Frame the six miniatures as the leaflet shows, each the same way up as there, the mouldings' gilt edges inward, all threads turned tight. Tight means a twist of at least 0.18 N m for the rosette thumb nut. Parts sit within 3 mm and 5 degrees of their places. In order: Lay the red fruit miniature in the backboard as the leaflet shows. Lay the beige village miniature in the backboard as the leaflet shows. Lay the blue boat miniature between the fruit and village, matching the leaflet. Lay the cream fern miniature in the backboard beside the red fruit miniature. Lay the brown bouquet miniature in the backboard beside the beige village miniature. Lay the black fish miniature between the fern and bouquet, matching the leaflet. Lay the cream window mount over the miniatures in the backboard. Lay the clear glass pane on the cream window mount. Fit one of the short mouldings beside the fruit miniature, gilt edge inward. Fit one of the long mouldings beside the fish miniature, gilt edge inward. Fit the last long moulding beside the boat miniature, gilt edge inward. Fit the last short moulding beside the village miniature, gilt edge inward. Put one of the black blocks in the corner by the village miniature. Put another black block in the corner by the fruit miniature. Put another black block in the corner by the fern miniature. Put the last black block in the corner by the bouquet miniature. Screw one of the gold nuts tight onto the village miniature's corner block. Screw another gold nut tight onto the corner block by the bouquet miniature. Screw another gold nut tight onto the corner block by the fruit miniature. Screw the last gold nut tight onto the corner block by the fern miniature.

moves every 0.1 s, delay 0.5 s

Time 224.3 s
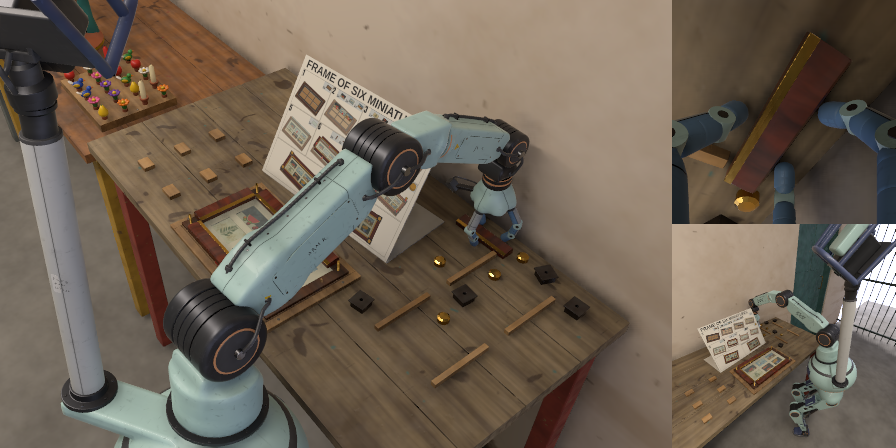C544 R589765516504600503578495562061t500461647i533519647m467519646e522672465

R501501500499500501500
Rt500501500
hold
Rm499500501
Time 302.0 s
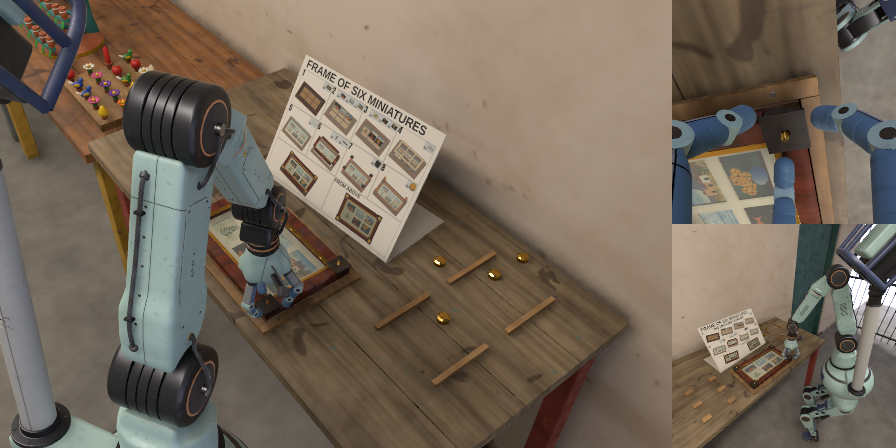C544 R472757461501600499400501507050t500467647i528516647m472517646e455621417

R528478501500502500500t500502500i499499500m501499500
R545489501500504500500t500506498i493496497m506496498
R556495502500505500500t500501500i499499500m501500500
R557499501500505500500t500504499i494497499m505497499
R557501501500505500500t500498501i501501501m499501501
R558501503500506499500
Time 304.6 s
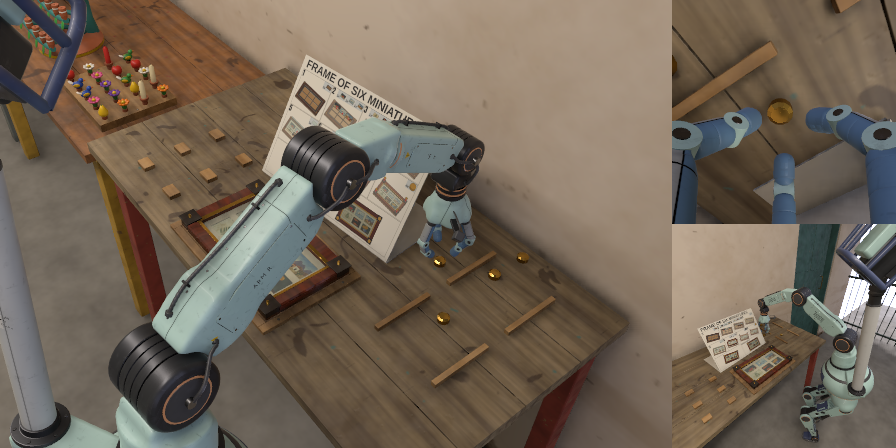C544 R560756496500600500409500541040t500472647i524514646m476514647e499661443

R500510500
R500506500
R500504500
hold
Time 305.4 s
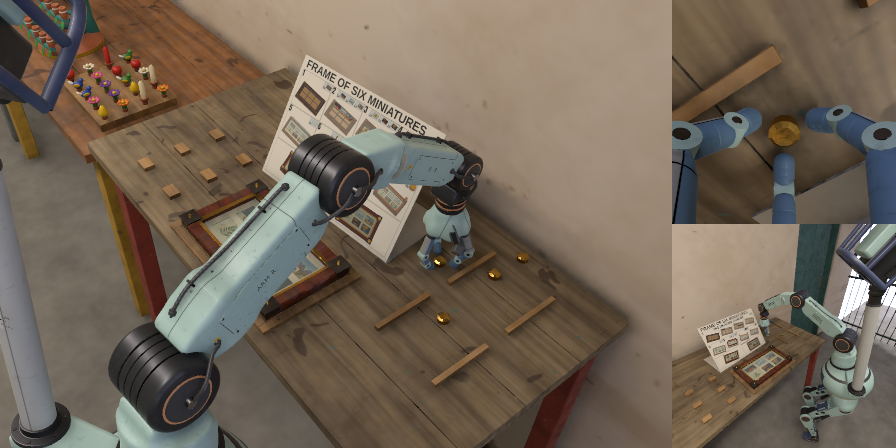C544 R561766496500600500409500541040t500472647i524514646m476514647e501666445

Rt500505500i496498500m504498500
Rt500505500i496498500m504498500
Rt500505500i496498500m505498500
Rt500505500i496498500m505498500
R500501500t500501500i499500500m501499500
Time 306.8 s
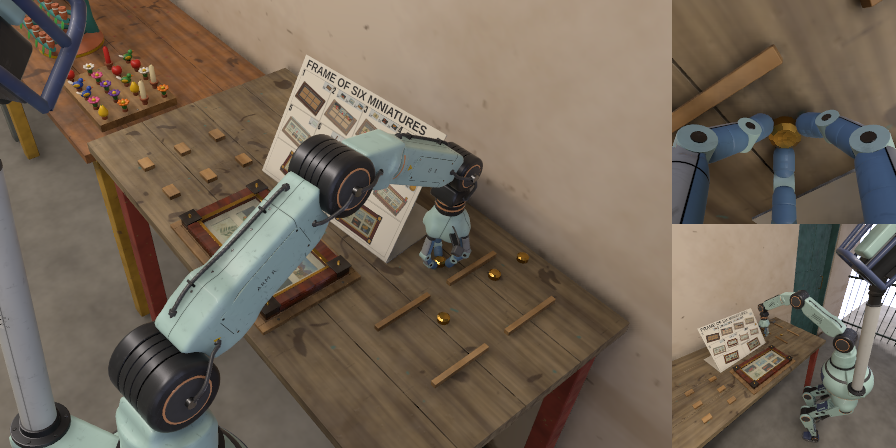C544 R561766496500600500409500541021t500482647i517510646m484509647e501666445

R496459492500494500500
R487467477500484500500
R477482463500474500500
R468492460500469501500
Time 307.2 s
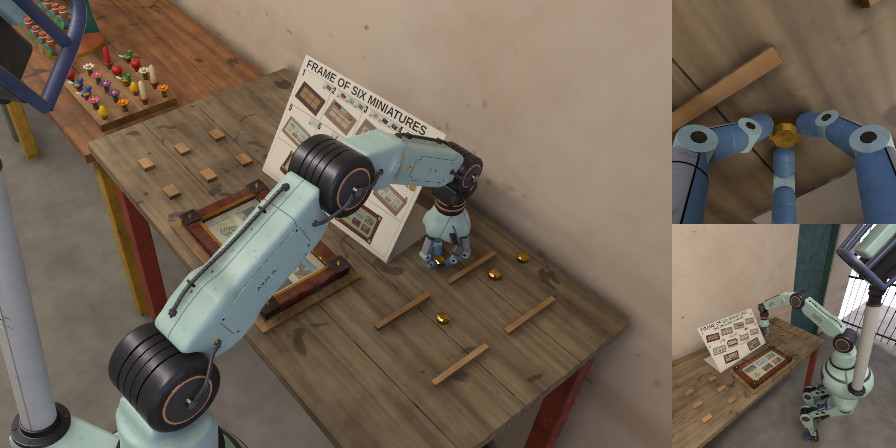C544 R561765496500600500409500541021t500482647i517510646m484509646e501666445

R461497465499467501500
R454498480499469500500
R449498497499473500500
R446498509500477500500
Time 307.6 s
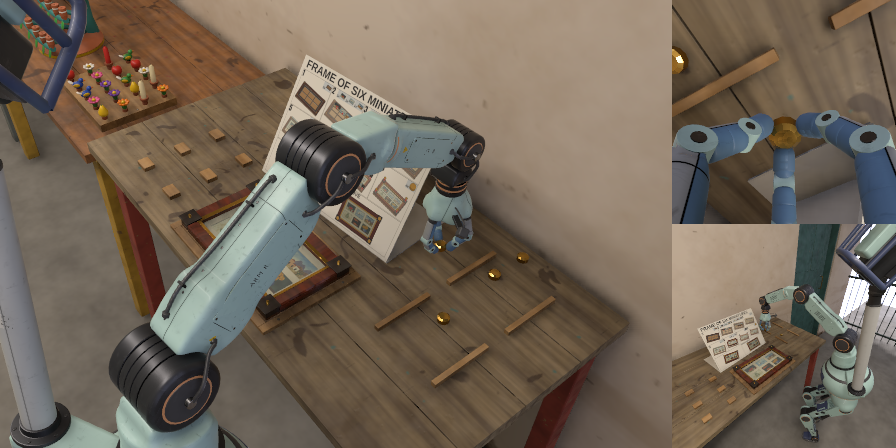C544 R558750491501600500405501530021t500482647i517510646m484509646e496654440

R447498514500480501500
R449498515499481501500
R452498515500481500500
R462499512500486501500
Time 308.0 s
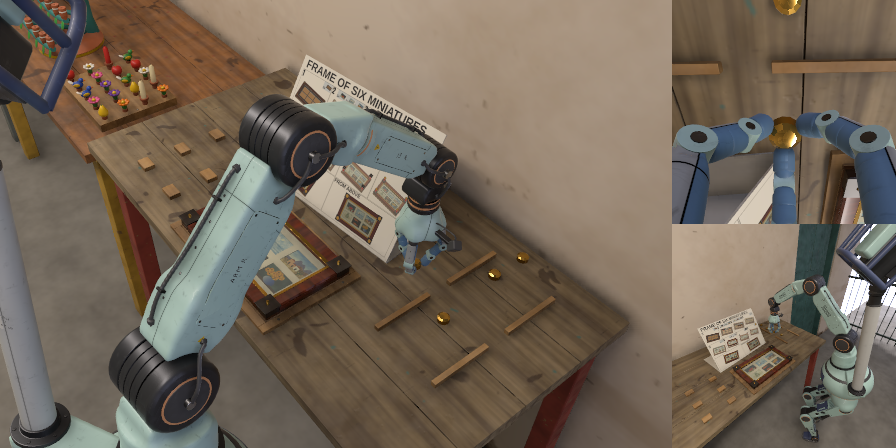C544 R542748478500600500401500484021t500482647i517510646m484509646e485639431

R474499508500491501500
R487499504500495501500
hold
hold
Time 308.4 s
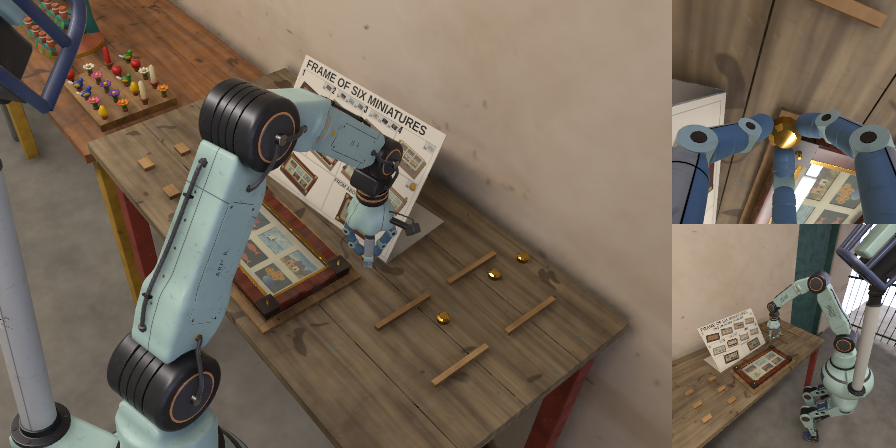C544 R518747483500600500412500452021t500482647i517510646m484509646e473632431

hold
hold
R501508500
R502516500
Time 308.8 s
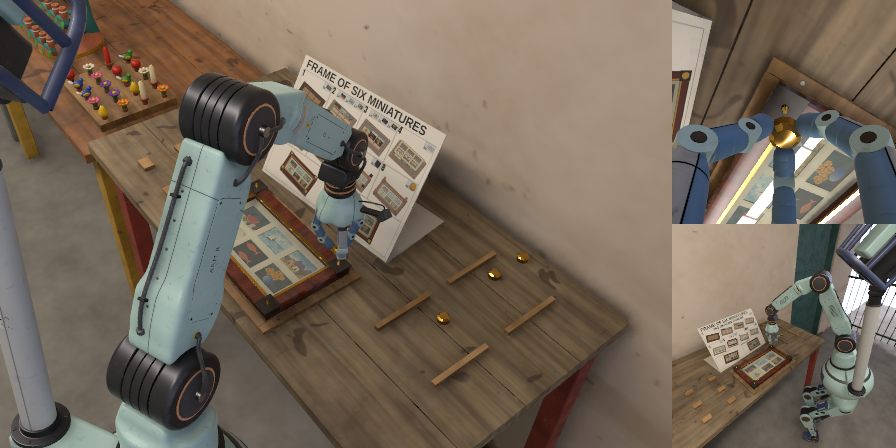C544 R506747487500600500421500439021t500482647i517510646m484509646e468631431

R502518499
R501515499
R501511500
R500507500
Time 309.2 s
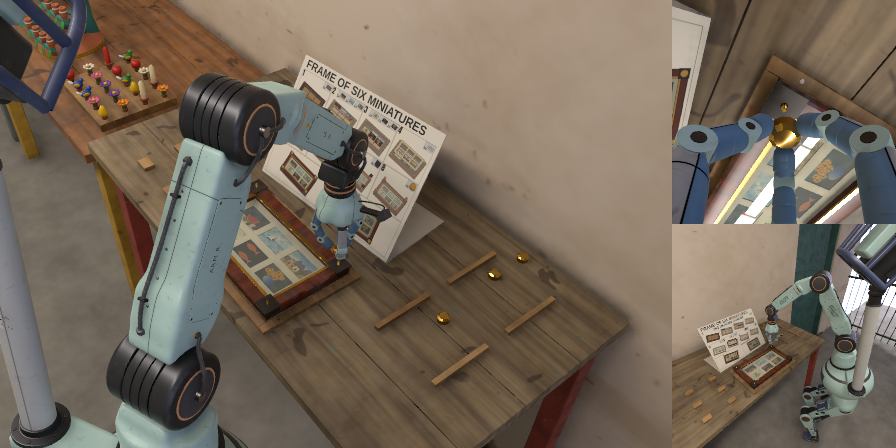C544 R506747487500600500421500439021t500482647i517510646m484509646e468631431

R500503500
hold
hold
R500500500500513500500t500507497i492494496m508495497
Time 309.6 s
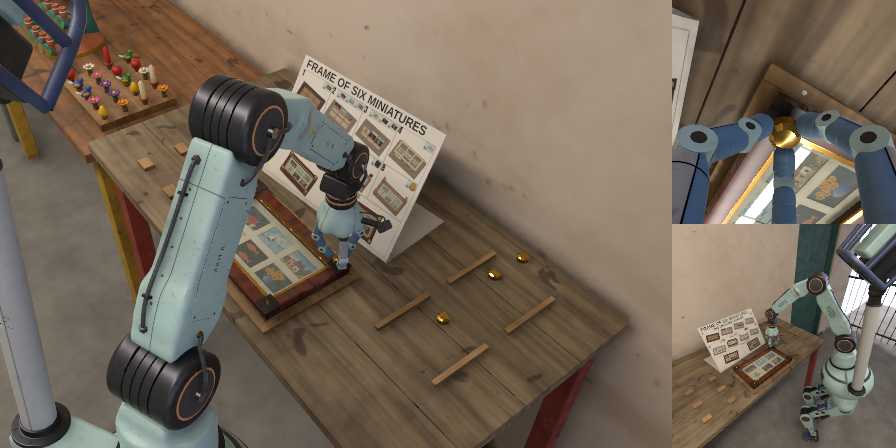C544 R507754487500600500421499439021t500482647i517510646m484509646e470633434

R500500500500529500500i491494495m509494496
R500500499500542500500
R500500499500553500500
R500500500499557500500
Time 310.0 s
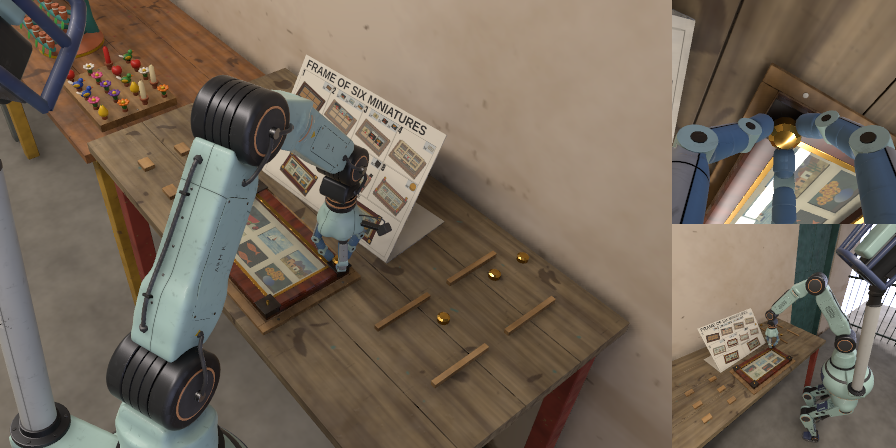C544 R507756487500600500421500439021t500482647i516510646m483510646e471634435

R500500500499557500500
R500500500500558500500
R500500500500558500500
R500500500500559501500i490497495m508494496
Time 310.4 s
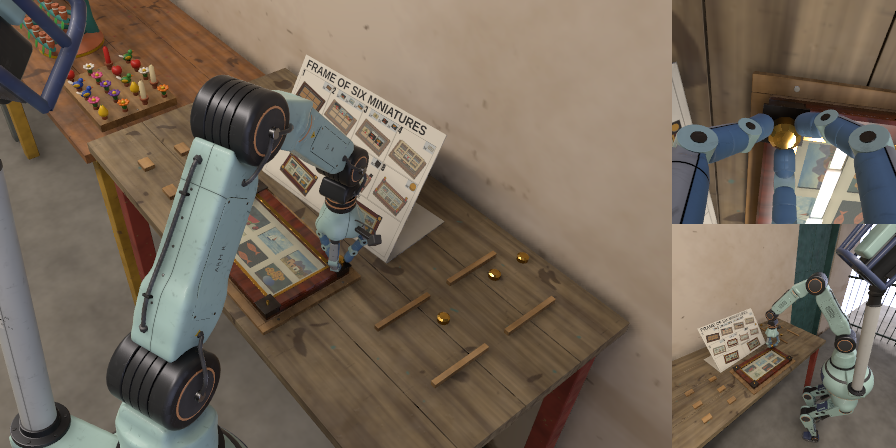C544 R507756487500600500401500483021t500482647i516509646m484510646e471634435

R500500500500557501500
R500500500499557500500
R500500500499558500500
R500500500500558501500
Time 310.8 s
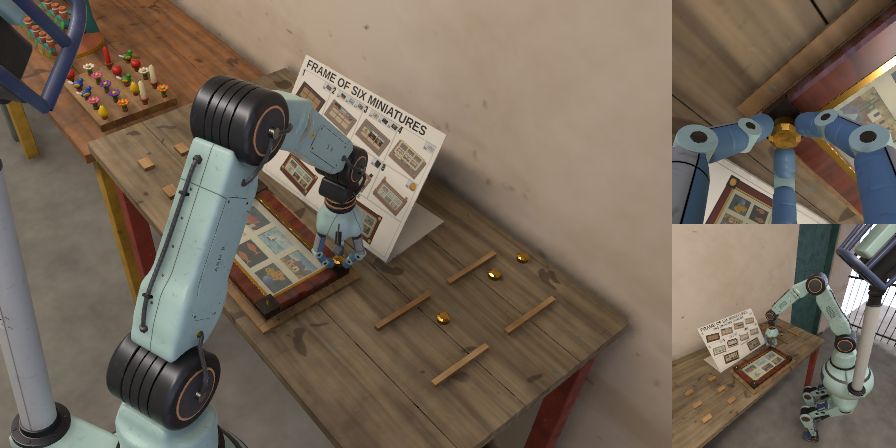C544 R507756487500600500424500565021t500482647i517509646m484510646e471634435

R500499500500558501500
R501499500500558500500
R501500500500558500500
R500500500500559500500
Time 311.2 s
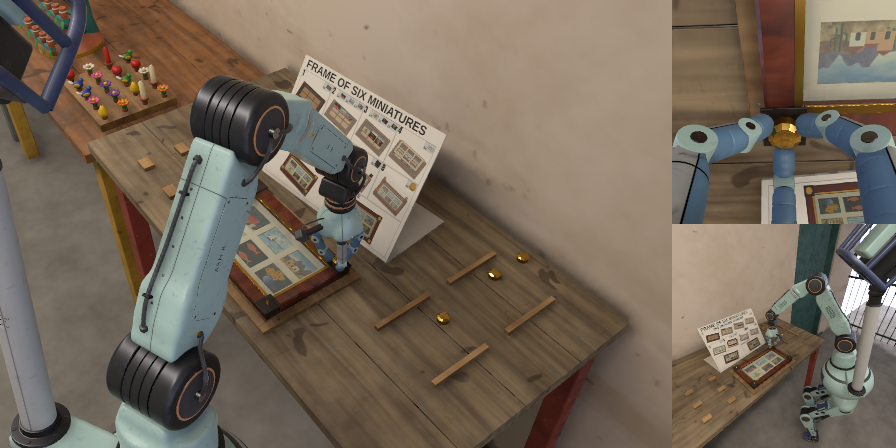C544 R507756487500600500501500600021t500482647i516509646m484509646e471634435

R500500500500559500500
R501500500500558501500
R501500500500557501500
R501500500500559500500
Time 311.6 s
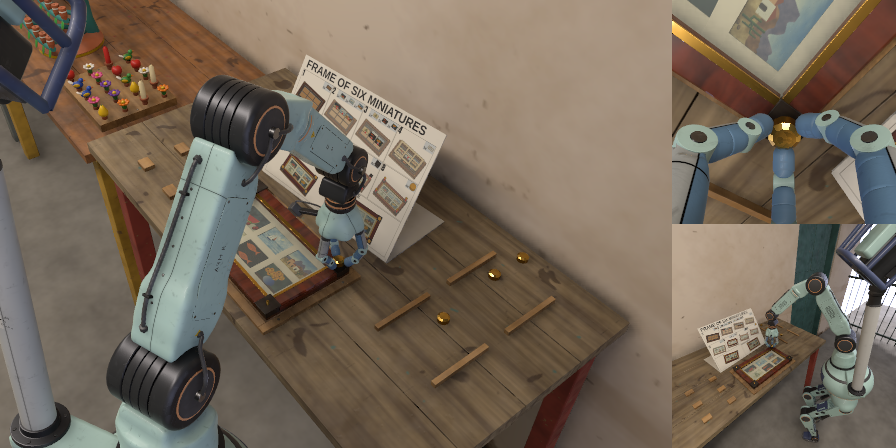C544 R507756487500600500577500564021t500482647i517509646m484509646e471634435

R500499500500557500500
R500499500500558500500t500508496i492496497
R501500500499558500500
R501500500499559500500
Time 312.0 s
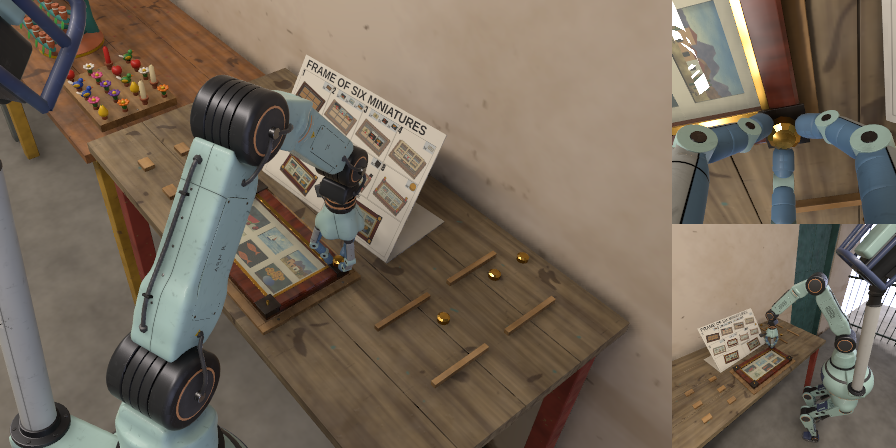C544 R507756487500600500598500481021t500482647i516509645m484509646e471634435

R500500500500557500500
R500499500500550500500
R501499499500539500500
R501500499500522500500
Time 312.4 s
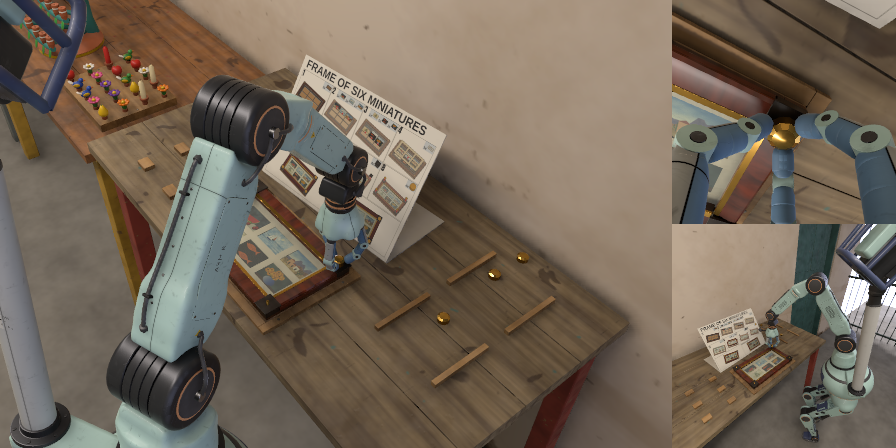C544 R507756487500600500548500412021t500482647i516509646m484509646e471634435

R500500500500508500500
hold
hold
Rt500506497i494497497m506496497
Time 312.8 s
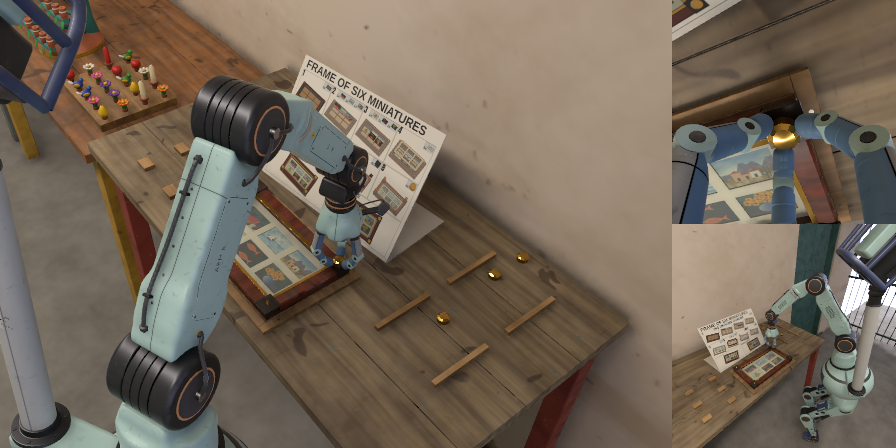C544 R507756487500600500472500404021t500482646i516509646m484509646e471634435

Rt500502499i498499499m502499499
Rt500499500i501501500m499501500
Rt500497500i503502500m497502500
Rt500495500i504502500m496502500
Rt500494500i505503500m495503500
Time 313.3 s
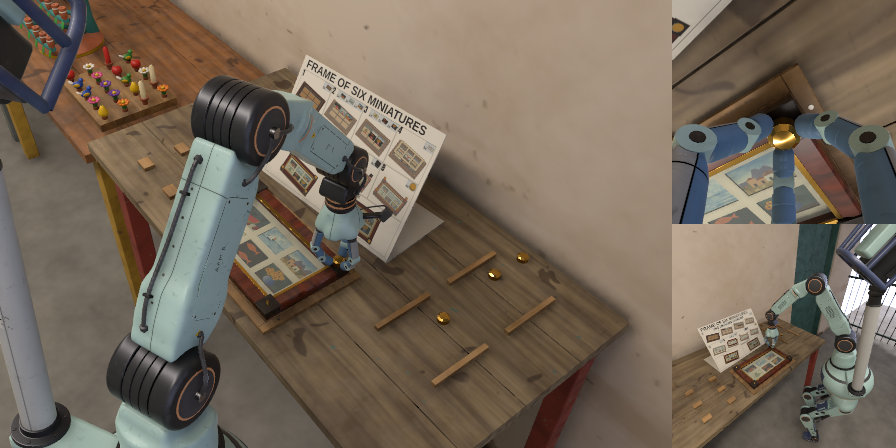C544 R507756487500600500460500409022t500481646i516509646m483509646e471634435

Rm497502500
hold
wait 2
R500488500500494500500
R500478500500486500500
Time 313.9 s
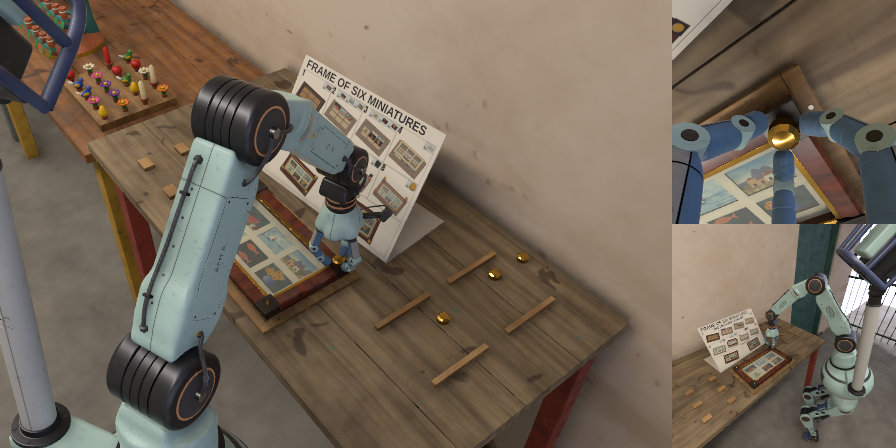C544 R507756487500600500460500408031t500476646i520512646m479512646e471634435

R500483499500470500500
R500494500500454500500
R501499501500447500500
R500500500501444500500
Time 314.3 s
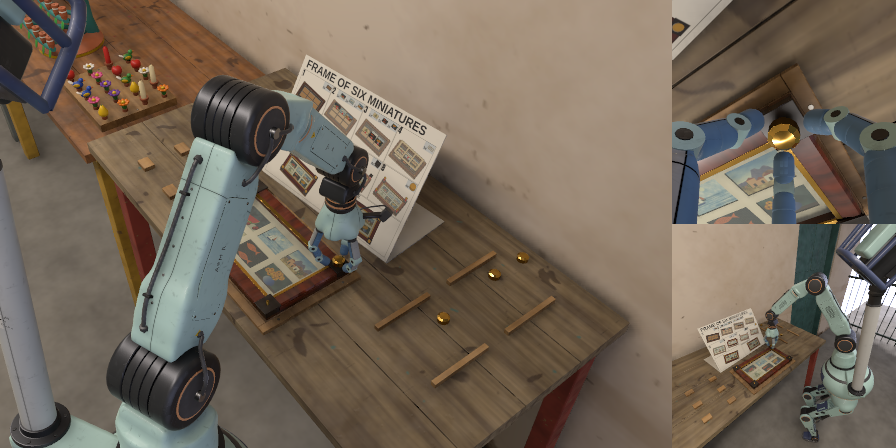C544 R507756487500600500461500408036t500474646i522513646m478513646e471634435

R500500499501444500500
R500499500500444500500
R500499501500445499500
R500500500500445500500
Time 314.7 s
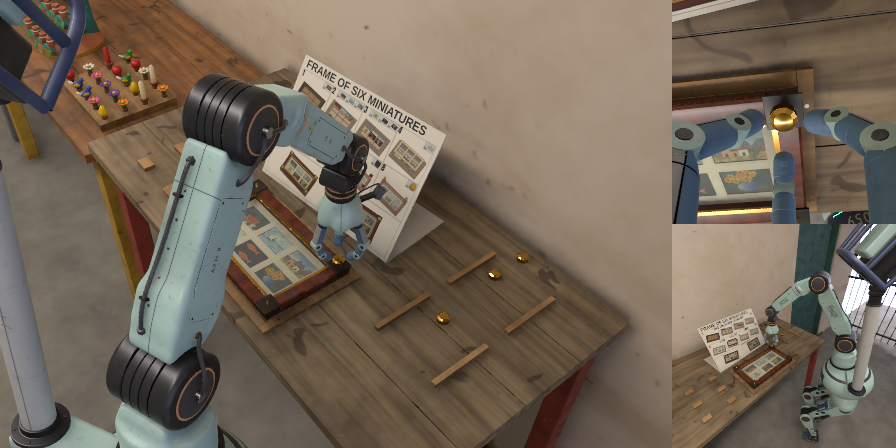C544 R507750487500600500513500401036t500474646i522513646m478513646e469632432

R500500499500445500500
R500500500501444500500
R500500500501444500500
R500499500500444500500
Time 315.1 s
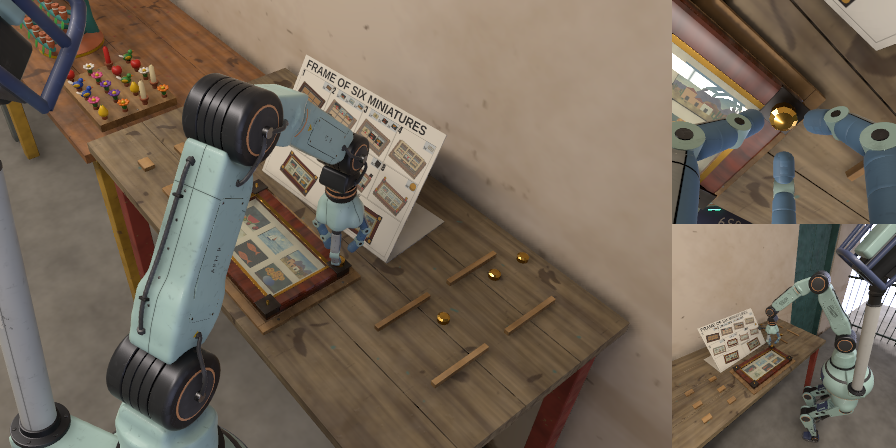C544 R507749487500600500583500444036t500474646i522513646m478513646e469632432

R500499500500445500500
R500500500500445500500
R500500500500446500500
R500499500500448500500
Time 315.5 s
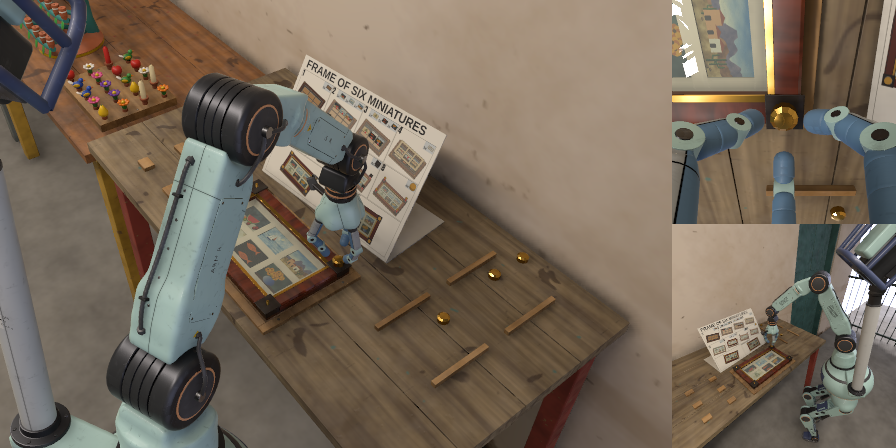C544 R507749487500600500597500524036t500474646i522513646m478513646e469631432

R500499500500458500500
R500500500500470499500
R500500500500484500500
R500500500
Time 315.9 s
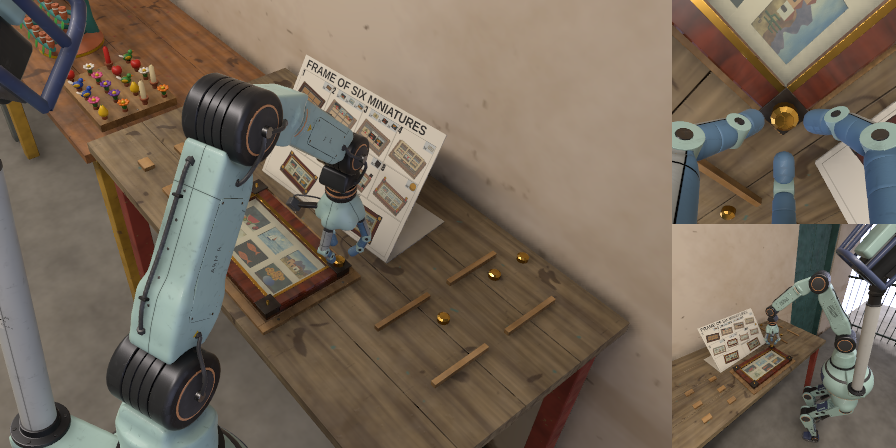C544 R507749487500600500547500588036t500474646i522513646m478513646e469631432

R500500500500500500500
hold
R500500500i500500501m499500500
Rt500492503i507504503m493504503
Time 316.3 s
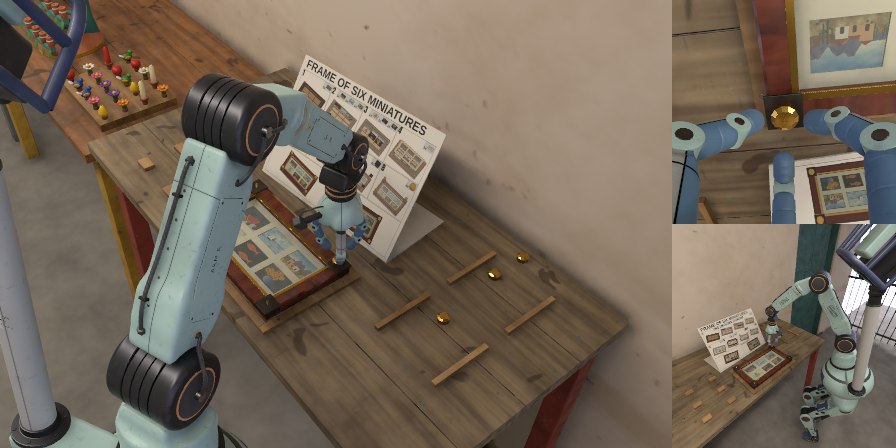C544 R507749487500600500494500600036t500474646i522513646m478513646e469631432

Rt500475505i523513505m477513505
Rt500457503i538522503m463522503
Rt500457498i540523497m460523497
Rt500469495i528516495m472516495
hold
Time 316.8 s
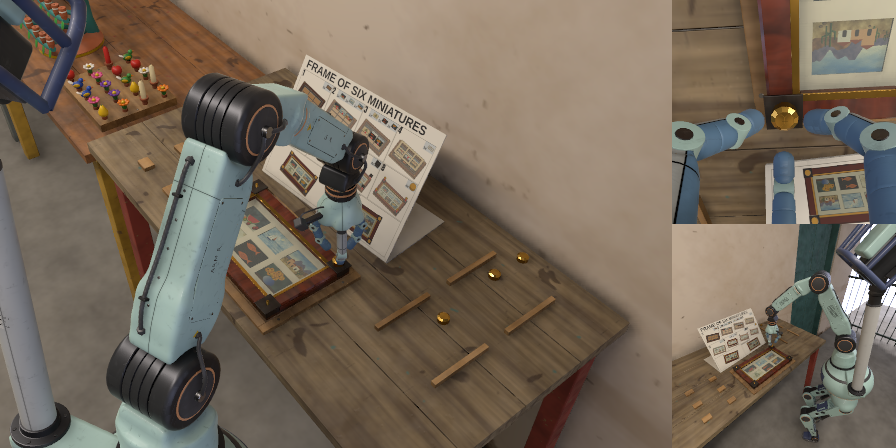C544 R507749487500600500492500600036t500474646i523513646m478513646e469631432

Rt500494498
hold
hold
R500500500500497500500t500506500i495497500m504498500
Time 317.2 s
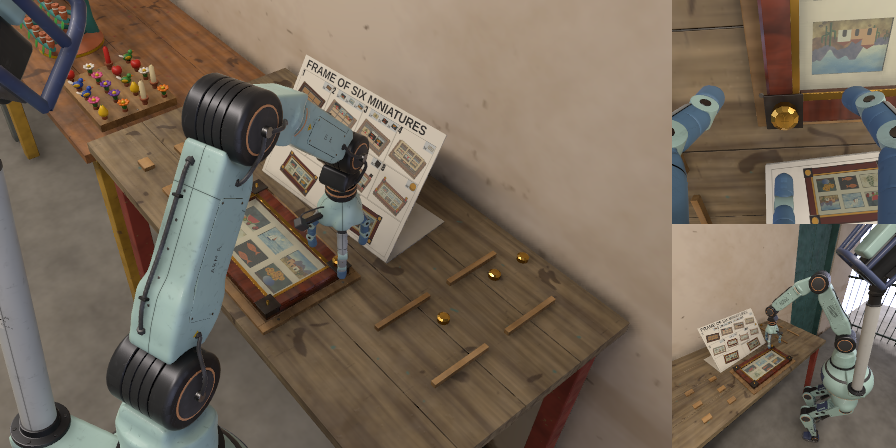C544 R507749487500600500492500600116t500433651i557533651m444533651e469631432

R500501500500494500500t500513500i490494500m510495500
R500501500500491500500m509495500
R500501500500490500500t500509499i492495499m509495499
R500501500500488500500t500506499i491495499m508495499
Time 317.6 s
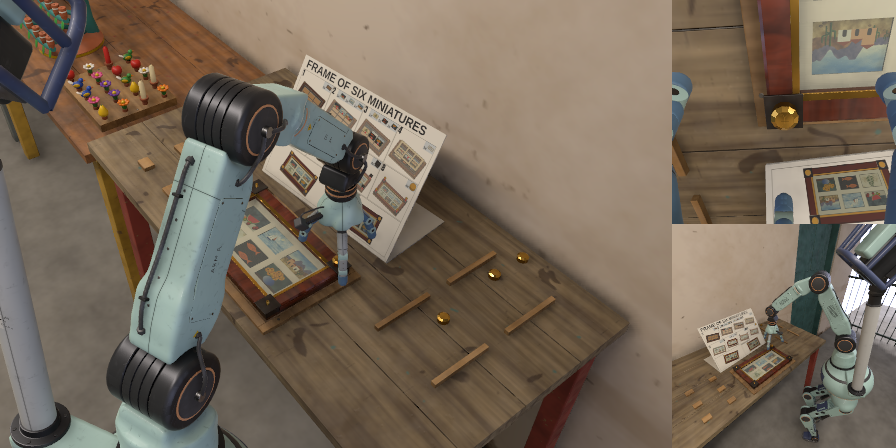C544 R507749487500600500492500600142t500418647i571541647m430540647e469631432

R500501500500486500500t500505500i491495500m509495500
R500501500501484500500t500505500i490494500m510494500
R500501500501482500500t500507500i490494500m510494500
R500501500500482500500t500508500i490494500m510494500
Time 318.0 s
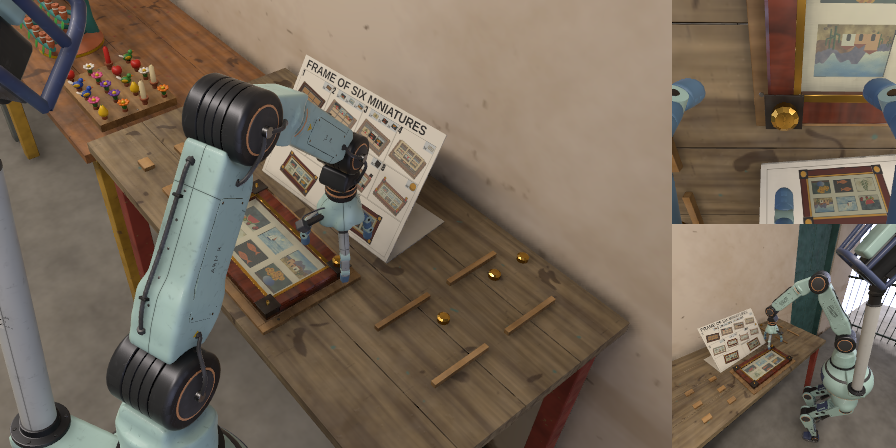C544 R507749487500600500484500599126t500429647i562536647m438536647e469631432

R500502500500482500500t500508500i490494499m510494499
R500502500500481500500t500508500i490494495m510494495
R500501500500482499500t500508500i489494491m510494491
R500501500500482499500t500508500i488493487m512493487
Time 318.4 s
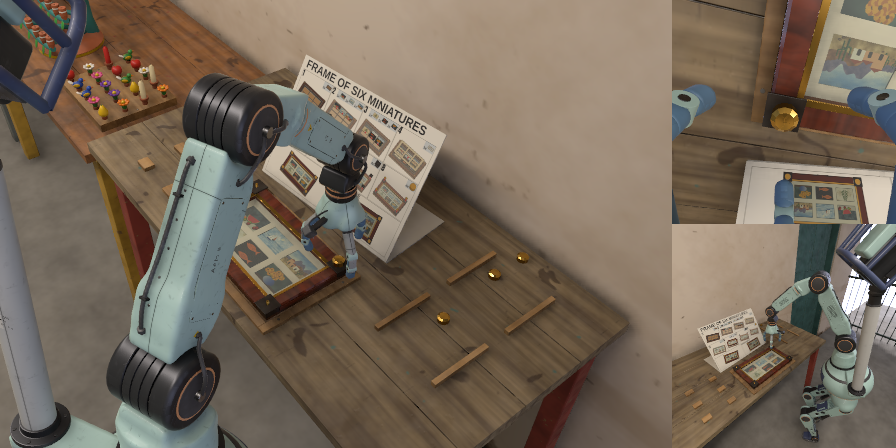C544 R507750487500600500464500593105t500436646i551530647m449530647e469632432

R500501500500481500500t500512495i490494491m511494491
R500502500500481500500t500512492i491495495m509495495
R500502500500482500500t500512489i497499498m503498498
R500502500500482500500t500512490i496498499m503498499
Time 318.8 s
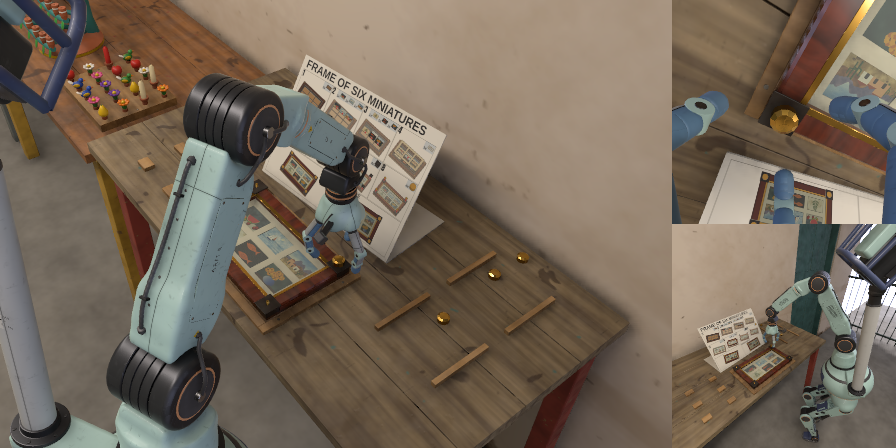C544 R507750487500600500439500579079t500446646i539522645m461522645e469632432

R500501500500482500500t500509494
R500501500500482500500t500507497m502499500
R500501500500481500500t500497503i498498499m503498499
R500501500500481500500t500499502i492495496m509495496
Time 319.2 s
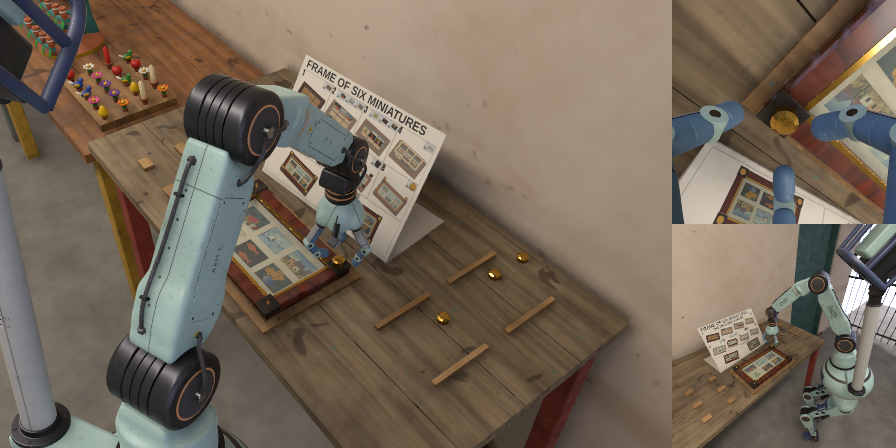C544 R507751487500600500419500559049t500460642i525514633m475515633e469632432

R500501500500482500500t500499499i500500501m500500501
R500502500501482500500t500506497i501501501m499501501
R500502500501482500500t500504498i504503502m496503502
R500501500500482500500
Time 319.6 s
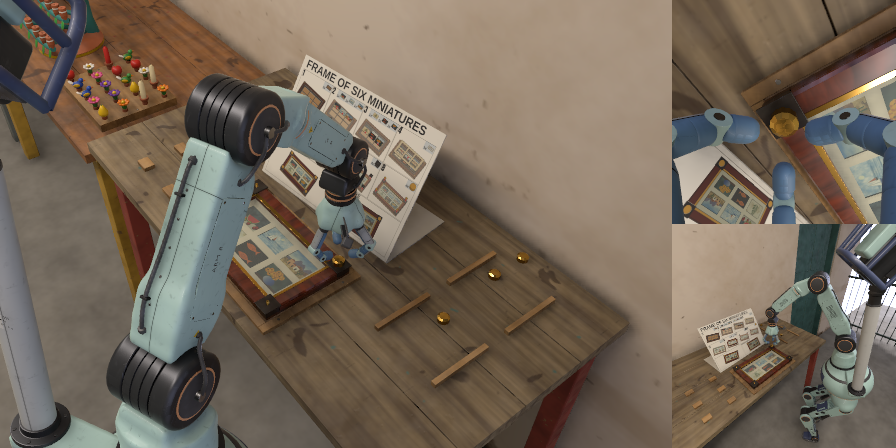C544 R507751487500600500406500535036t500473633i522513632m478513632e469632433

R500501500500482500500
R500502500500481500500m499500500
R500502500500482500500
R500501500500482500500
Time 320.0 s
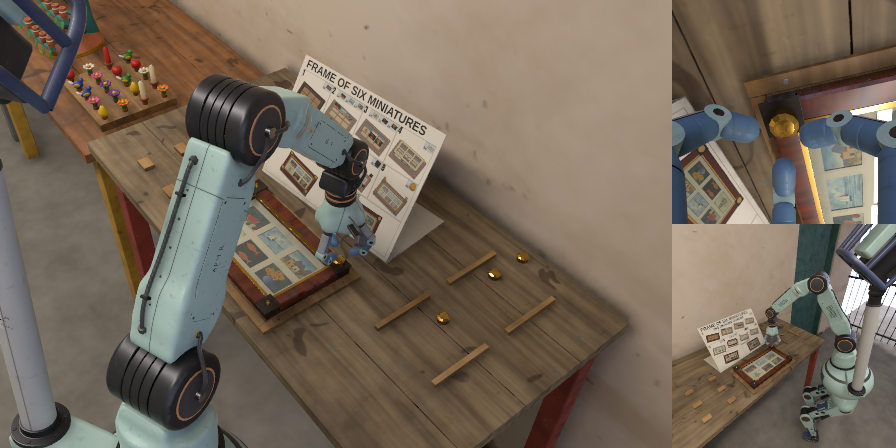C544 R507752487500600500400500507032t500473633i519511632m481511632e470633433

R500501500500482499500
R500501500500482499500
R500501500500483500500
R500502500500486500500
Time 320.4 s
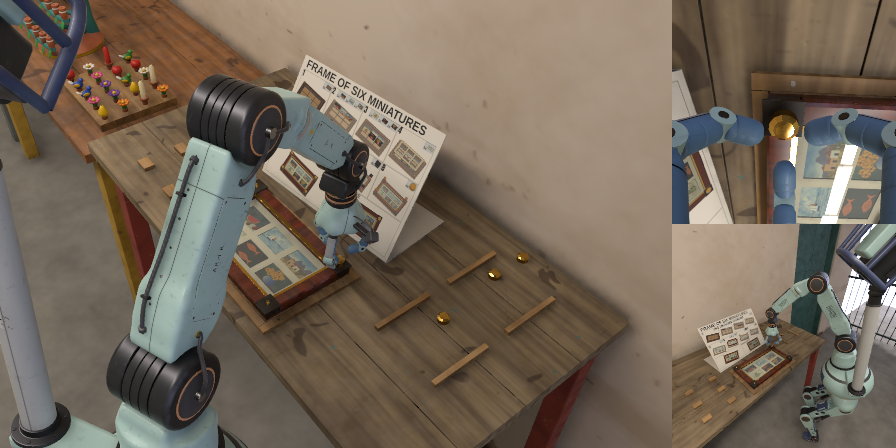C544 R507753487500600500402500478034t500475632i521513632m479513632e470633433

R500502500500488500500
R500501500500489500500
R500500500500491500500
R500500500500493500500
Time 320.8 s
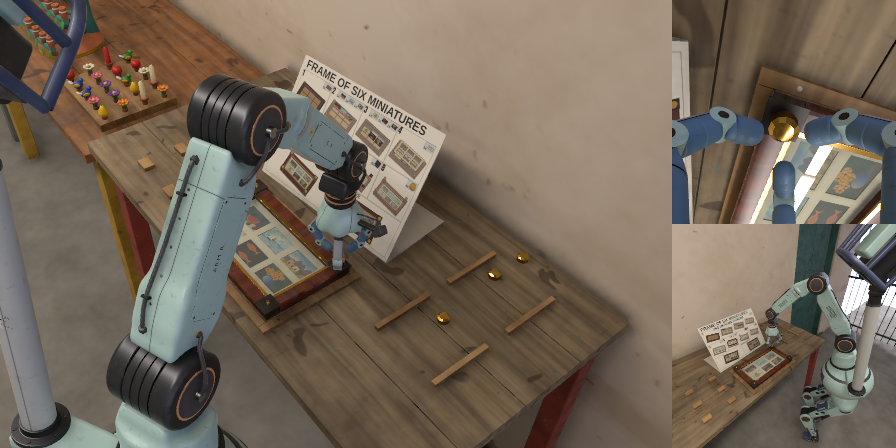C544 R507753487500600500412500452034t500475632i521513632m478512632e470633433

R500501500500495500500
R500501500500497500500
R500500500
hold
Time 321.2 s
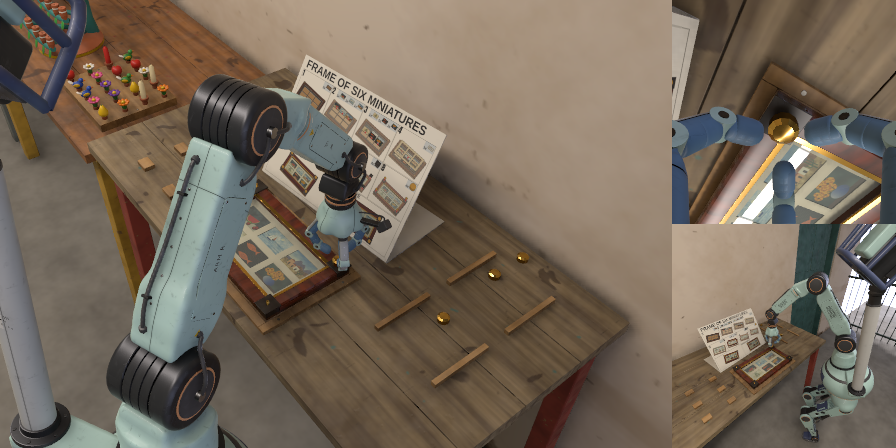C544 R507754487500600500423500436034t500475632i521513632m478512632e470633434

hold
R500506500
R500511500
R500511500
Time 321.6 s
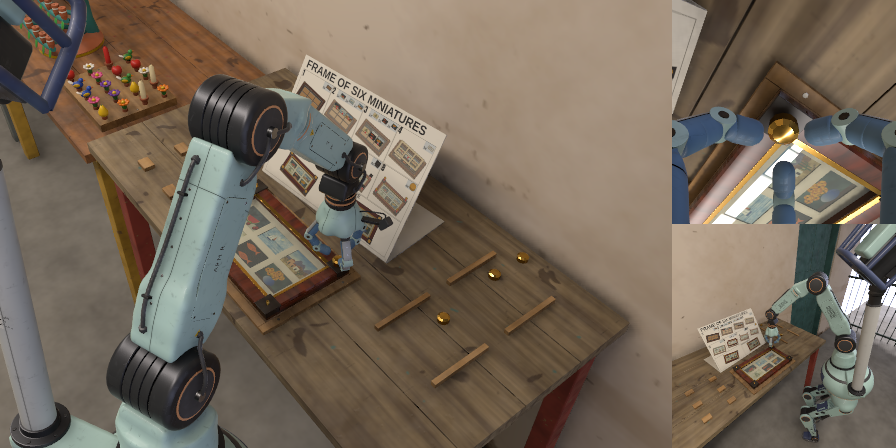C544 R507754487500600500429500430034t500475632i521513632m478512632e470633434

R500508500
R500505500
R500504500
hold
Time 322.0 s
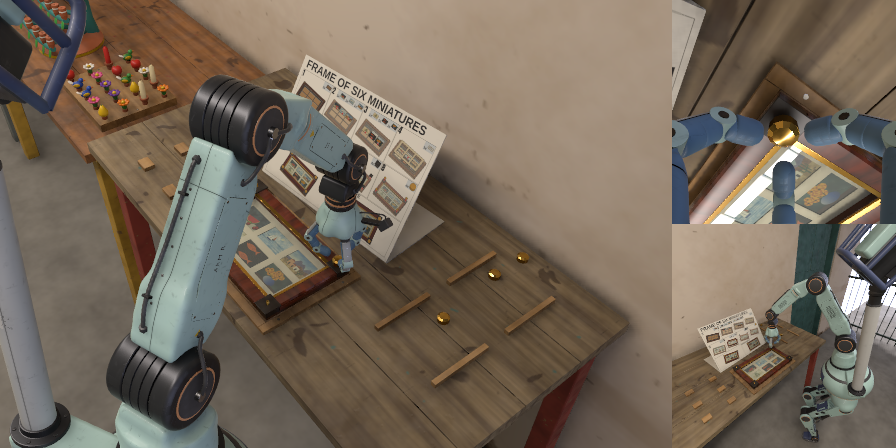C544 R507756487500600500429500430034t500475632i521513632m478512632e470634434

R500502500
hold
hold
hold
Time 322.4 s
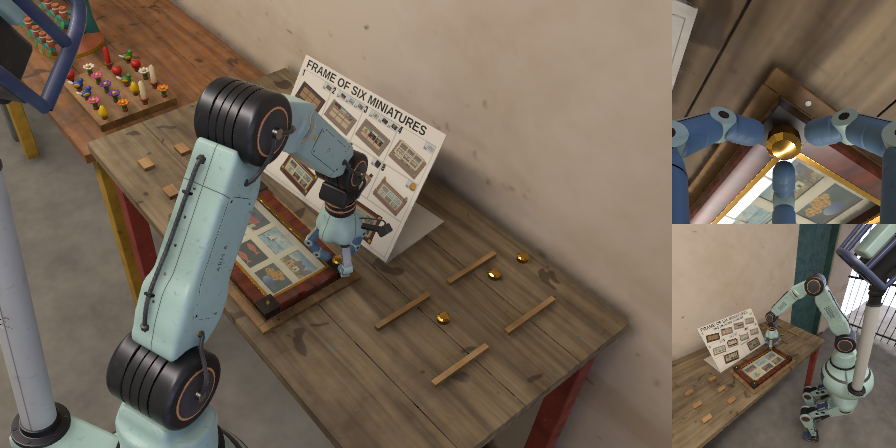C544 R507759487500600500429500430034t500475632i521513632m478512632e472635436

Rt500505500i496497500m504498500
hold
Ri496497500m504498500
Rt500503500i496498500m504498500
Rt500503500i496498500m504498500
Rt500503500i498499500m499500500
